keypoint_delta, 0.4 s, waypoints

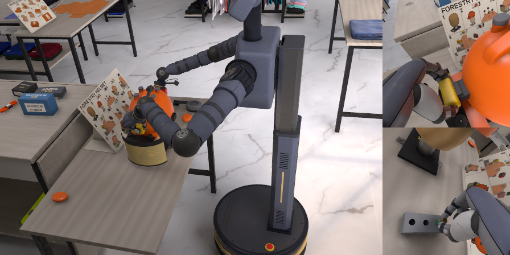R -291 1114 1723, -5 100 -5, -51 -7 -86, 0, tips 15 36 124, 16 56 125, 6 44 71, -10 40 63, -21 39 57. L -321 927 1335, 11 93 36, 97 -1 -26, 47, tips 14 -17 124, 23 -79 125, 5 -79 125, -10 -43 56, -22 -42 51. Base. Camera 1163, -5 58 81, 100 9 0

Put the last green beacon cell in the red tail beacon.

R501495500501500504496499497t501514495i502487495m500500496r500500495l500501497 L500500500485501504513500497t505454483i498525494m500524492r500500500l500500500
